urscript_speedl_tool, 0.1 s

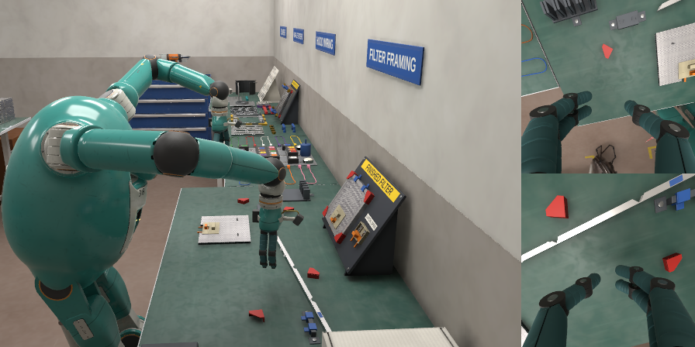R 24 595 1139, -1 100 -4, -18 -4 -98, 20, tips 0 -19 146, 12 18 146, -12 18 146. L -151 484 1771, 0 100 0, -23 0 -97, 46, tips 0 32 145, 12 -31 147, -12 -31 147. Base. Camera 676, 0 30 95, 100 0 0

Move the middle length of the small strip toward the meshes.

speedl(in_tool([0.050, -0.128, 0.019, -0.06, -0.09, 1.56]), a=5) # right
rq_move(214) # right
set_thumb([0.000, 0.000, 0.000]) # right
set_index([0.000, 0.000, 0.000]) # right
set_middle([0.000, 0.000, 0.000]) # right
speedl(in_tool([-0.010, -0.044, -0.021, 0.00, 0.00, 0.00]), a=5) # left
rq_move(162) # left
set_thumb([0.000, 0.000, 0.000]) # left
set_index([0.000, 0.000, 0.000]) # left
set_middle([0.000, 0.000, 0.000]) # left
set_base([0.000, 0.000, 0.00])
